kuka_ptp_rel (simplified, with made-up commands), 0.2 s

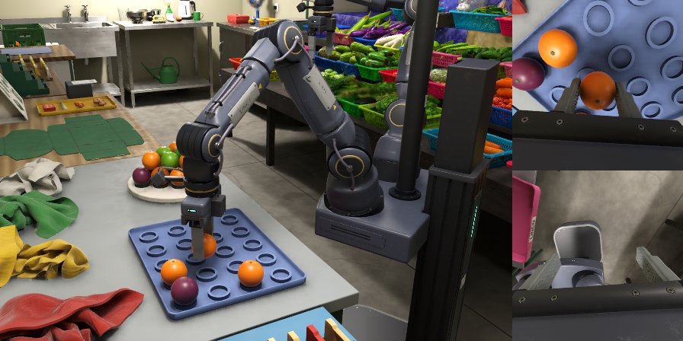R joints -2 6 19 77 -21 104 17, 385 -224 330, 0 0 -100, 0 -100 0, 110. L joints 28 22 -62 88 20 61 -70, 165 642 64, 0 1 -100, 38 -93 0, 48. Torso joints 462. Base. Camera -442 1309 586, 54 -76 -37, -81 -58 0

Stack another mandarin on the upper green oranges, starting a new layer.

R: PTP_REL {A1 -0.04, A2 0.04, A3 0.02, A4 -0.06, A5 -0.02, A6 0.05, A7 0.04}
L: PTP_REL {A1 -10.85, A2 -3.14, A3 -3.43, A4 2.47, A5 -5.12, A6 0.16, A7 8.10}
L: GRIP(44.5)
